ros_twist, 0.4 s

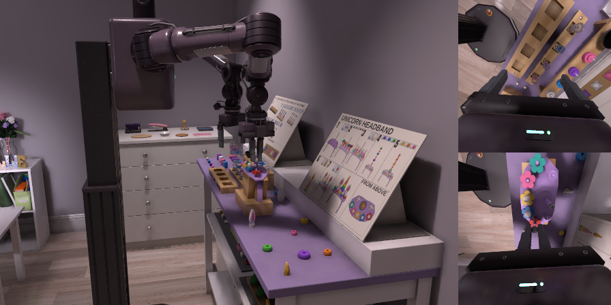R 395 -110 196, 0 0 -100, 99 13 0, 13. L 384 219 181, -1 0 -100, 86 51 0, 110. Base. Camera 57 -1337 514, 19 95 -23, 98 -20 -1

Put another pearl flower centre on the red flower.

right_twist: {linear: {x: 0.001, y: -0.001, z: -0.003}, angular: {x: 0.00, y: 0.00, z: 0.00}}
right_gripper: {position: 0.000}
left_twist: {linear: {x: 0.000, y: -0.002, z: 0.000}, angular: {x: 0.00, y: 0.00, z: 0.00}}
left_gripper: {position: 0.110}
cmd_vel: {linear: {x: 0.000, y: 0.000}, angular: {z: 0.000}}
